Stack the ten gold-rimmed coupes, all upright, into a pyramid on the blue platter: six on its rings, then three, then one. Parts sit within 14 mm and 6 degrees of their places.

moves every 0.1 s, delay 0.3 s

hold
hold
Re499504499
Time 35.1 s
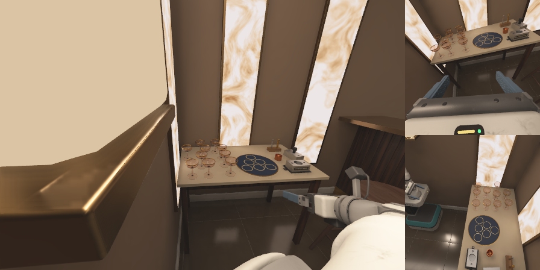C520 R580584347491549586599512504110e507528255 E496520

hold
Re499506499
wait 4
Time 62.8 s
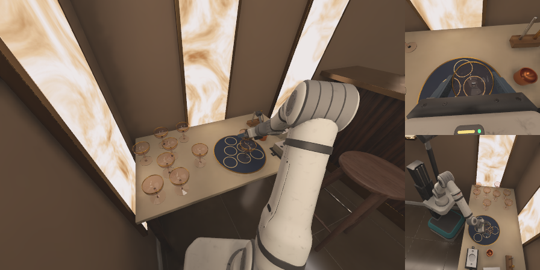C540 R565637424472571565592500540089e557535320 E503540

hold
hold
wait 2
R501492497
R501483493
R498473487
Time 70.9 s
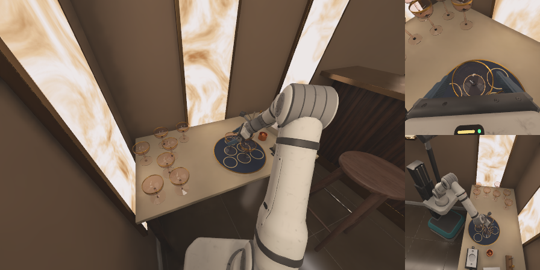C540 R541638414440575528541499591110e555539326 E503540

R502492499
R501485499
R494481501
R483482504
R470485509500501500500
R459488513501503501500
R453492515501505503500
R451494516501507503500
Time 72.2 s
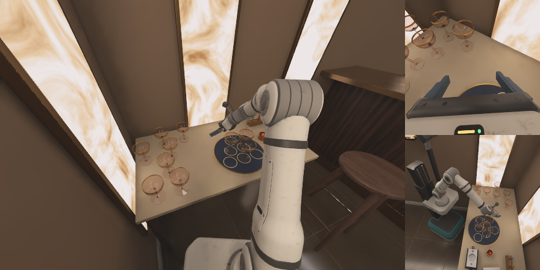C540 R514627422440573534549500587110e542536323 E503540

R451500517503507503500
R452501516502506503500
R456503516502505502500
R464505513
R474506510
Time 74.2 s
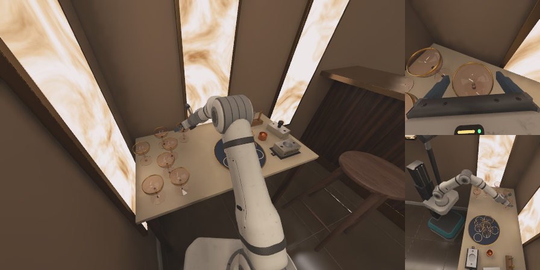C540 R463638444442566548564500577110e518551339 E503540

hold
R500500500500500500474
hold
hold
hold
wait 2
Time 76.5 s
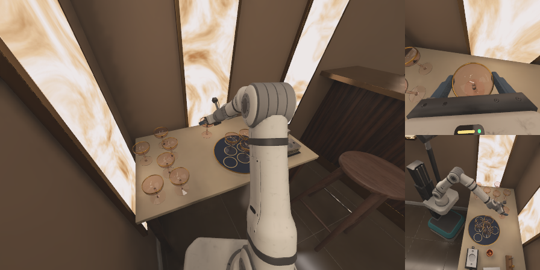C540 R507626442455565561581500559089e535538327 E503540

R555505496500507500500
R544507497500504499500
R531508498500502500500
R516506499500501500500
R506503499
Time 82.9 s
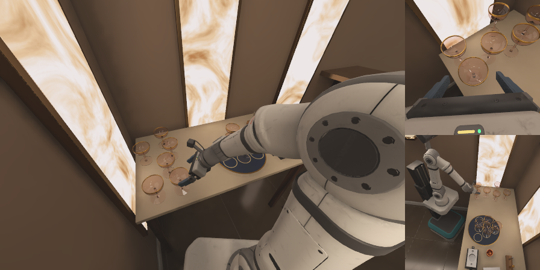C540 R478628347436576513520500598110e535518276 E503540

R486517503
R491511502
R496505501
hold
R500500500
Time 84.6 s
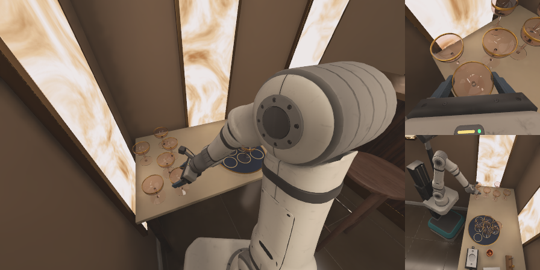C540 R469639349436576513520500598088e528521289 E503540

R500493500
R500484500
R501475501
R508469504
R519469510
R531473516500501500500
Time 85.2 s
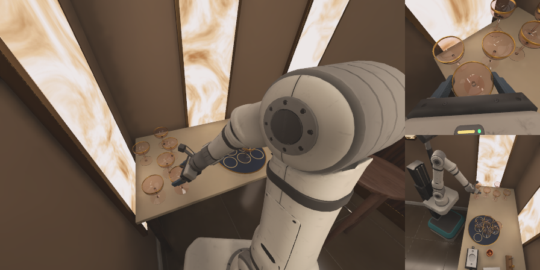C540 R469635349436576513520500598088e529520286 E503540

R541478522
R547481525500502500500
R549483526500502500500
R549483526500502500500
R549484526500502500500
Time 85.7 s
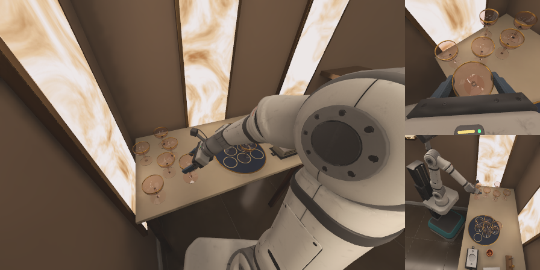C540 R484621356436576514521500598088e535518277 E503540

R550484527500503500500
R550484527500503500500
R550484527500502500500
R549483527501502500500
R549483527501503500500
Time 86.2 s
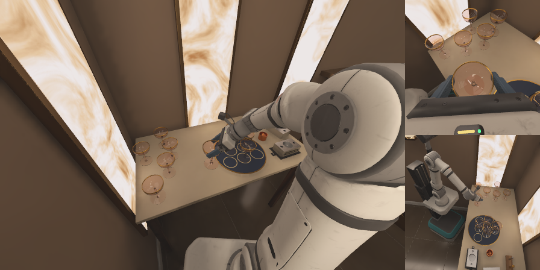C540 R510612370437576516525500597088e538519281 E503540

R549483526
R550484527500502500500
R550484527500503500500
R550484526500503500500
R549483526
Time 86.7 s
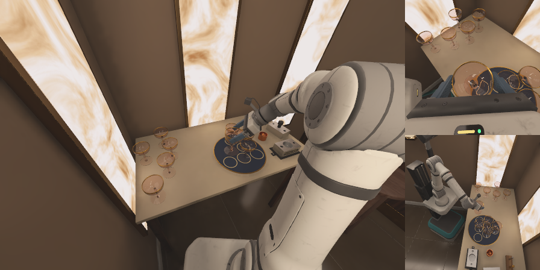C540 R536604383437576519529500596088e545521290 E503540

R549484526500502500500
R549484526500503500500
R547486525501503500500
R543492523501502500500
R535506518500502500500
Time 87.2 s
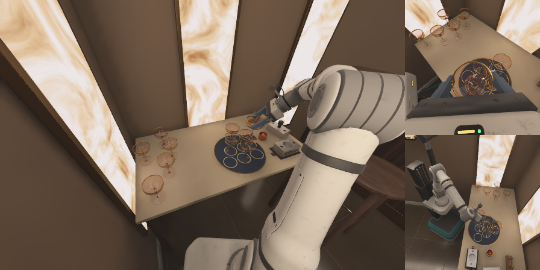C540 R562595396438576521533501594088e555526303 E503540

R526522513500502500500
R517538509501502500500
R508549505500502500500
R503555501
R500556499500501500500
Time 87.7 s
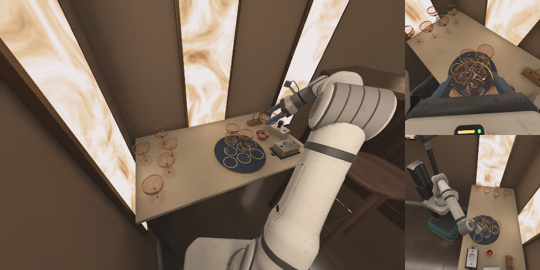C540 R580598406439576524536500593088e567535314 E503540

R500550499
R500540500
R500526500
R500513499
R500503499
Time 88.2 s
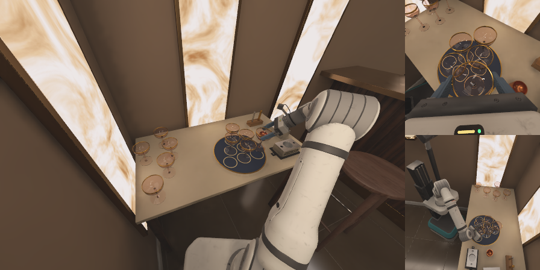C540 R582626407439575525538500592088e572541321 E503540

hold
R500500500
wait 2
R501505499
R502510499
R502513499
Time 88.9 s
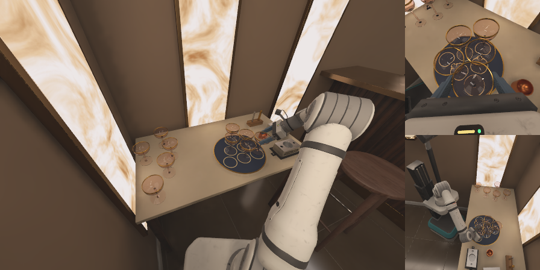C540 R582631407439576525538500592088e573543323 E503540

R501511499
R500508499
R500506500
hold
hold
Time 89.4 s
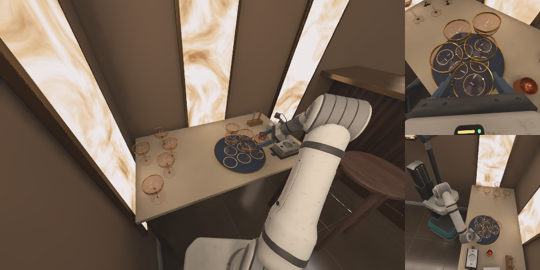C540 R582636407439575525538500592088e574545324 E503540

hold
R500500500500500500522
hold
hold
hold
hold
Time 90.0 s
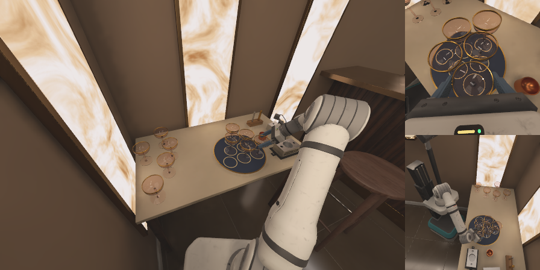C540 R582638407439575525538500592088e575546325 E503540

hold
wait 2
R502494499
R503487497
R499478494
R491471491501500500500
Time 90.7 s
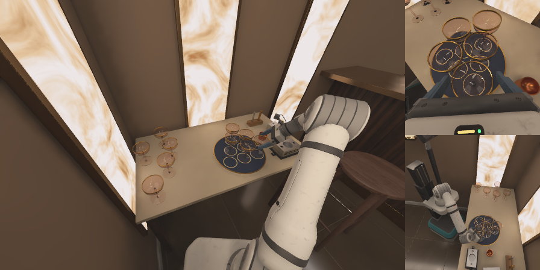C540 R582637407439575525538500592110e575546325 E503540

R475471487
R461476483500501500500
R450485482499504501500
R446491483499508501500
R445495484499511501500
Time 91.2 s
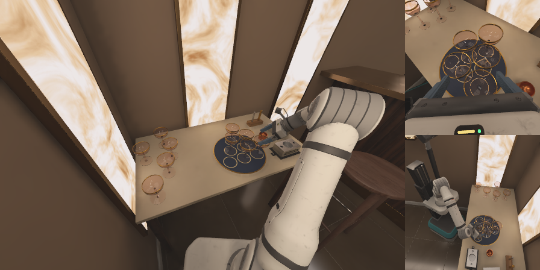C540 R576626402439575526539499592110e570539319 E503540

R445497484499514501500
R445500484499515501500
R446501483499515501500
R447501482499514500500
R447501480499513500500
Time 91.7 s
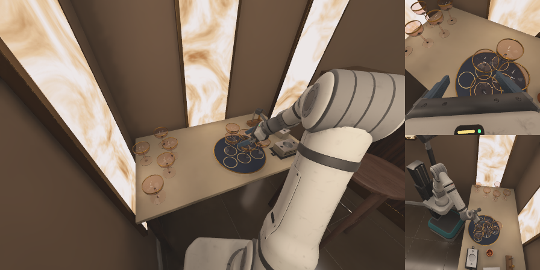C540 R548622394444575536555501584110e554526304 E503540

R448501478500512500500
R449501477500512500500
R450501474500510500500
R450501473500509500500
R451501471501508500500
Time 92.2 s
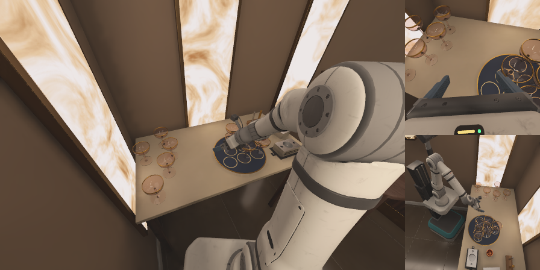C540 R520623384454575548574502568110e540520287 E503540

R452500469501507500500
R453500467501505500500
R454500466501505500500
R455501465500504500500
R456501463500503500500
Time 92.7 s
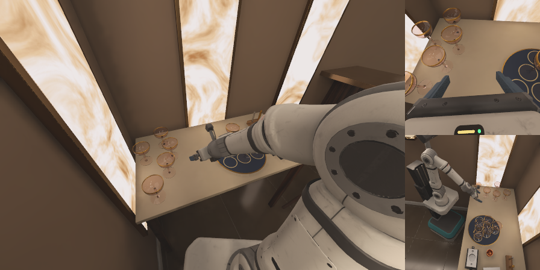C540 R495623369462575555583501555110e536518271 E503540

R456501463500502500500
R456502463
R455503463500498500500
R455504463500495500500
R458505467499492499500
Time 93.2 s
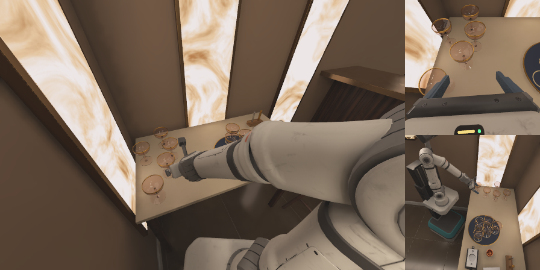C540 R471624350467574558587501549110e538518266 E503540

R465506473499491499500
R477506484499494499500
R488505493499497500500
R495503499
R498503500
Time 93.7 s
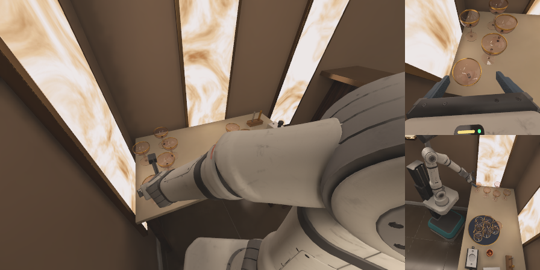C540 R451627333462575554582500557110e532518269 E503540

hold
hold
hold
R495508506
R490517511
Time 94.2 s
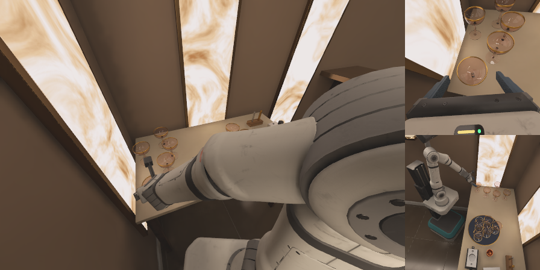C540 R449628332462576553581500558110e529518270 E503540

R487523515
R488522515
R491517512
R494511508
R498505503
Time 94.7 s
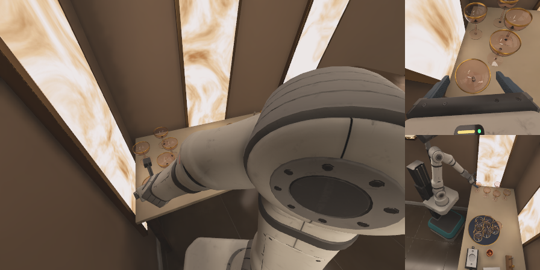C540 R445635337462576553581500559110e521519275 E503540

hold
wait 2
R500499500500500500474
hold
R500500500
hold
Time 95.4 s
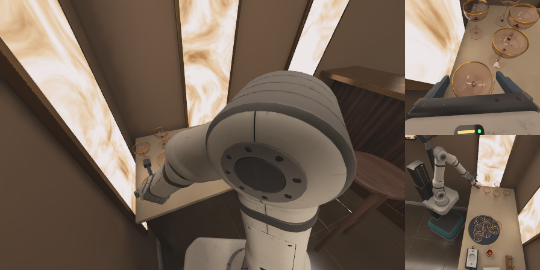C540 R443639340461575553581500559110e514521280 E503540

hold
hold
R500498500
R500493500
R504486502500501500500
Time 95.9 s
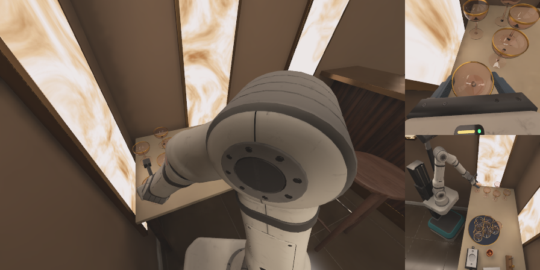C540 R443639340461575553581500559088e514521280 E503540

R511478506500503500500
R523475514500506500500
R537478521500511500500
R548484526501515500500
R552490529501518500500
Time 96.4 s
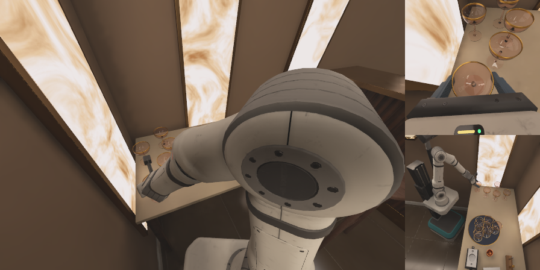C540 R445634341463576554582500557088e519520277 E503540

R554494530500519500500
R554497530500520499500
R555499529500521499500
R555500529501521499500
R555500529501521500500
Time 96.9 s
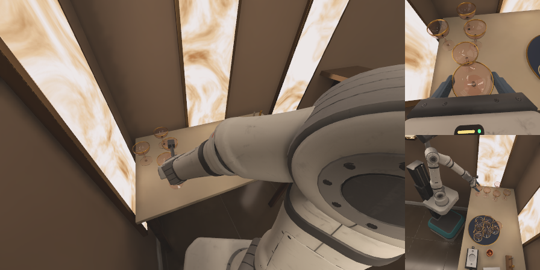C540 R468627354477576561594501534088e531518272 E503540

R555500529500521500500
R555501528500520499500
R555501528500520499500
R555501528501520499500
R555501529501520499500
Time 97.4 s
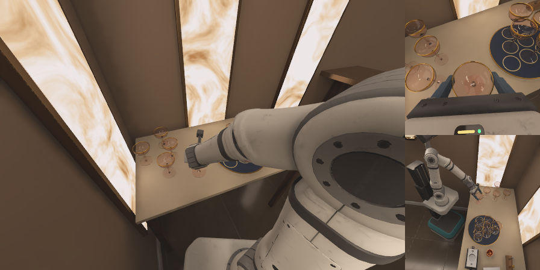C540 R496627369500576565600501498088e532518274 E503540

R554501528500518500500
R552503527500516500500
R546505523500513499500
R535507519501509499500
R522507512501505499500
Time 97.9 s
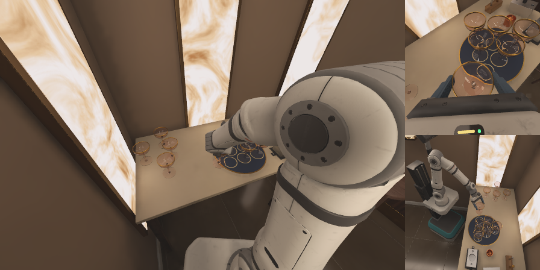C540 R525627384522576561594500465088e532519283 E503540

R510505505
R502502501500501500500
hold
hold
hold
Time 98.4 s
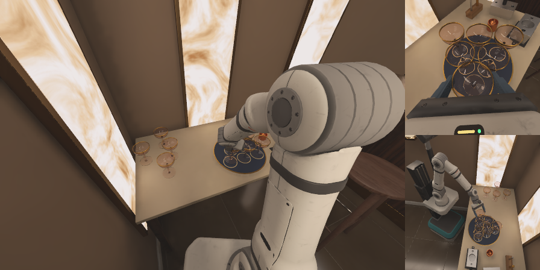C540 R540631392531575558588500452088e533521292 E503540

R499506500
R499512500
R499515499
R499513499
R499510499
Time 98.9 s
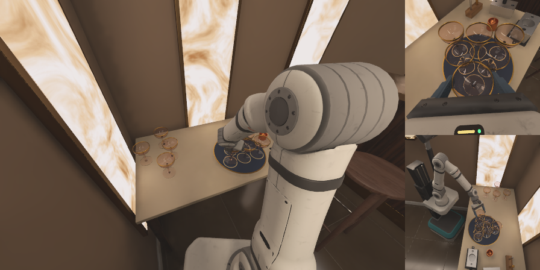C540 R540633392531576558588500452088e533521293 E503540

R500506500
hold
R500501499
hold
hold
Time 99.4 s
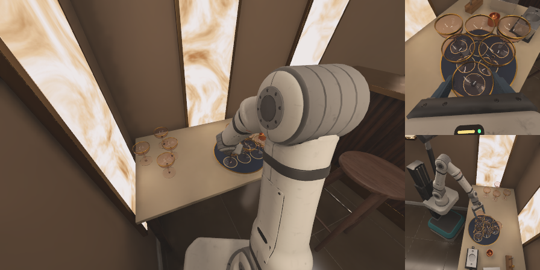C540 R540638392531575558588500452088e532523298 E503540

R500501500500500500522
hold
hold
hold
hold
hold
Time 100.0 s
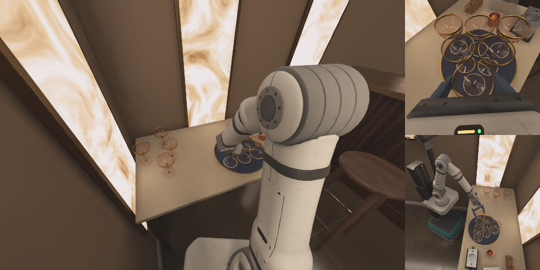C540 R540638392531575558588500452095e532523298 E503540

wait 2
R499492497
R496483494
R489472489500499500500
R481468486
R468471484500496500500
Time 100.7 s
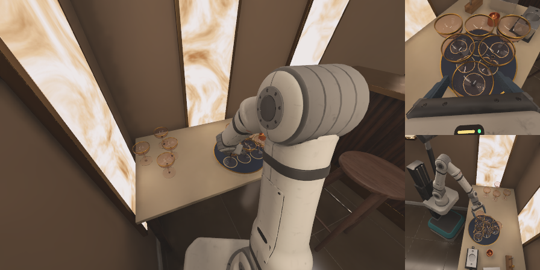C540 R540637391531575558588500452110e532523297 E503540

R457479483501493499500
R450490483501490499500
R447497484501488500500
R446502486501487500500
R445503486501487500500
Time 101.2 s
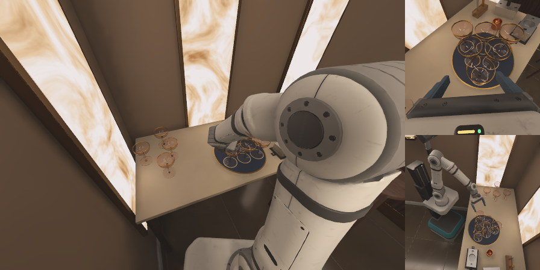C540 R527623384529575560590500457110e532519282 E503540

R444504486501487500500
R444503485501486500500
R444503485502486500500
R445503486502487500500
R445504486501487500500
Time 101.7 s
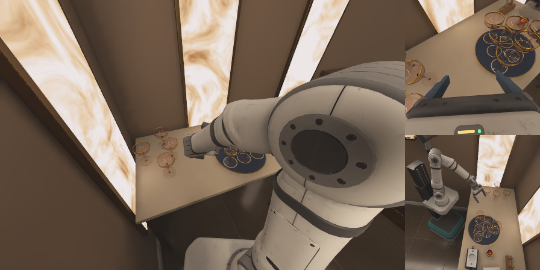C540 R499623376516573566597500477110e528519279 E503540

R445504486501487501500
R446504486501489501500
R450506487501492500500
R461508492
R473510496
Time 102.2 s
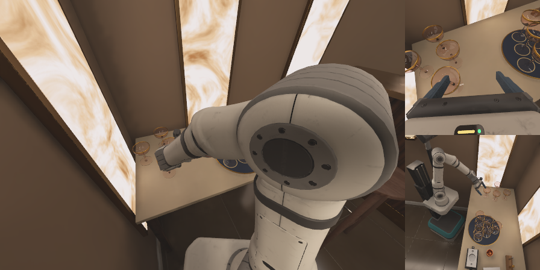C540 R470625368500571570600500501110e521520281 E503540

R486508499500499501500
R495505500
hold
R501500501
hold
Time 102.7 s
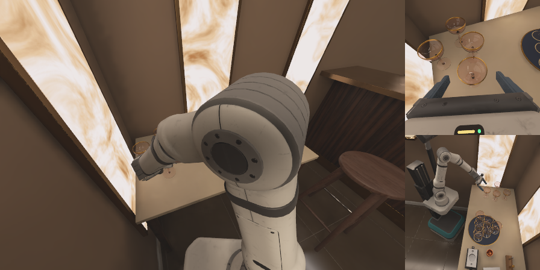C540 R452629364495570571600499508110e510523285 E503540

hold
R500507508
R499515517
R499520522
R499519521
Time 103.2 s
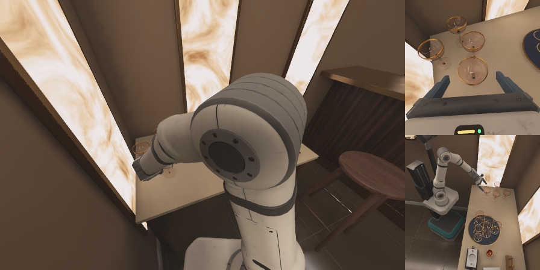C540 R452629365494570571600500508110e510523285 E503540

R499514516
R499510510
R499504504
R500501501
hold
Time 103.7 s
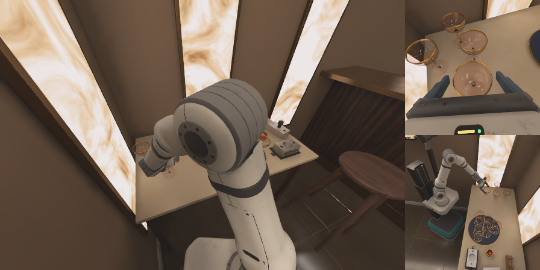C540 R452638374494571571600500508110e504527293 E503540

R500500500
R500500500500500500474
hold
hold
hold
hold
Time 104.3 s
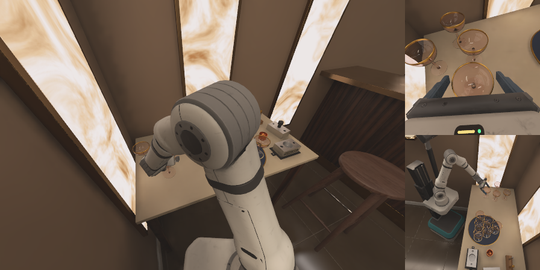C540 R451639375494570571600500508110e503528295 E503540

hold
R500499500
R500496500
R500490500
R502480501
R506470502500501500500
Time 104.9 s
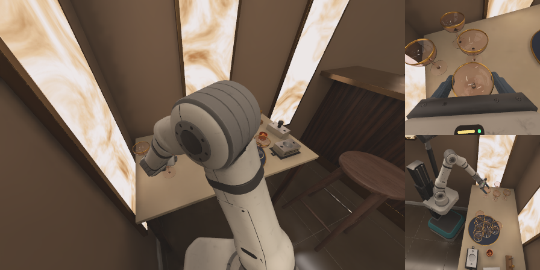C540 R451639375494570571600500508089e503528294 E503540

R516462505500503500500
R527459508500504500500
R538462511500506500500
R545467513500509500500
R549474515500511500500
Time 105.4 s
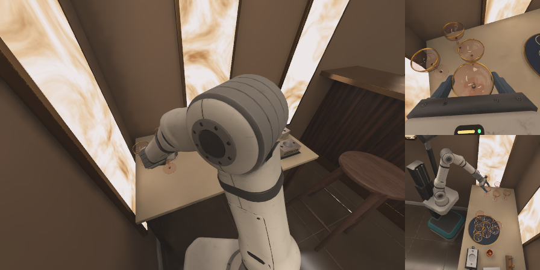C540 R454628376495571571600500507088e510524290 E503540

R551479516500512500500
R553483516500512499500
R553485515501512499500
R554487515501512500500
R554488515500512500500
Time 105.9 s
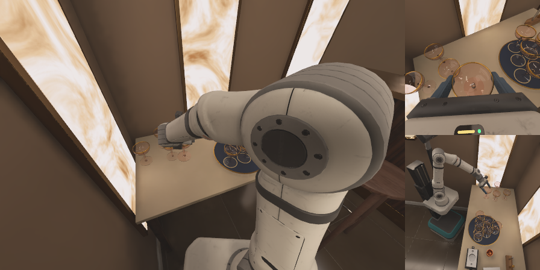C540 R477612383506571570600500491088e524520282 E503540

R554489516500512500500
R554488516500512499500
R554488515500513499500
R554488515500513499500
R554489515501512500500
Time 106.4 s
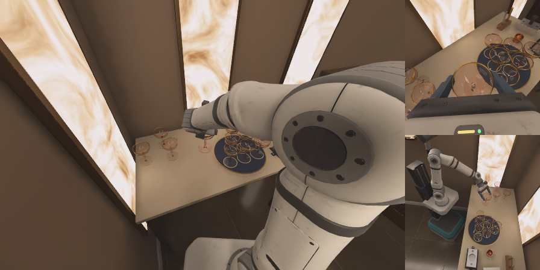C540 R505605391521571567596500471088e531519279 E503540

R554488516501512500500
R554488515500512500500
R553489516500512499500
R554491516500511499500
R553494516500509500500
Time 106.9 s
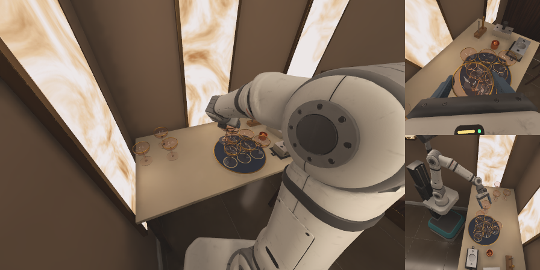C540 R534599399535571561587500450088e533519281 E503540

R552498515501507500500
R547503514501505499500
R535510510500503499500
R522514507
R510512503
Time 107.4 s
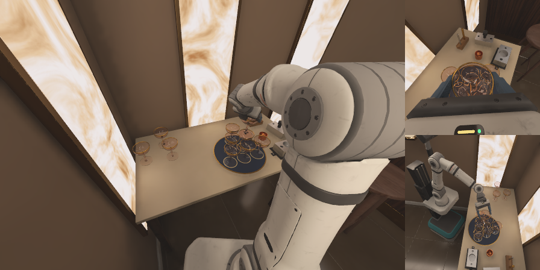C540 R562596407545571554577500436088e537520289 E503540

R503506501
hold
hold
R499505499
R499510499
